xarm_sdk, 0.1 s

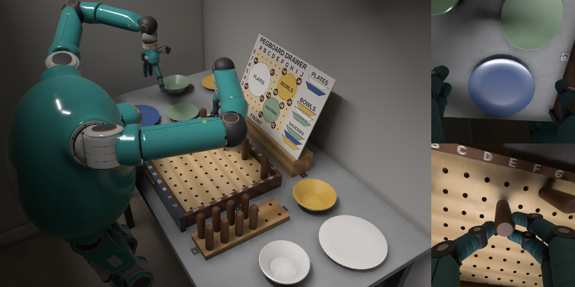R 476 -69 132, 0 -1 -100, 26 -97 1, 14, tips 0 -17 145, 12 18 146, -12 11 146. L 374 316 166, 0 0 -100, 0 -100 0, 126, tips 0 75 145, 12 -74 147, -12 -74 147. Base. Camera -107 -1063 974, 38 69 -62, 87 -49 -2
right.set_servo_cartesian([475.8, -69.3, 132.4, 179.6, 0.2, 14.9])
right.set_gripper_position(93)
right.move_thumb(0.0, -16.5, 144.7)
right.move_index(11.5, 17.6, 146.2)
right.move_middle(-11.5, 11.3, 145.6)
left.set_servo_cartesian([374.2, 315.9, 165.9, -179.9, -0.1, 0.1])
left.set_gripper_position(850)
left.move_thumb(0.0, 75.1, 145.4)
left.move_index(11.5, -74.0, 146.6)
left.move_middle(-11.5, -74.0, 146.6)
base.move(0.0, 0.0, 0.0)

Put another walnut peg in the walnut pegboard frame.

right.set_servo_cartesian([474.9, -69.7, 126.8, 179.6, 0.3, 14.9])
right.set_gripper_position(3)
right.move_thumb(0.0, -4.4, 139.6)
right.move_index(11.5, 4.6, 141.2)
right.move_middle(-11.5, 4.2, 142.6)
left.set_servo_cartesian([374.2, 315.8, 165.9, -179.9, -0.1, 0.1])
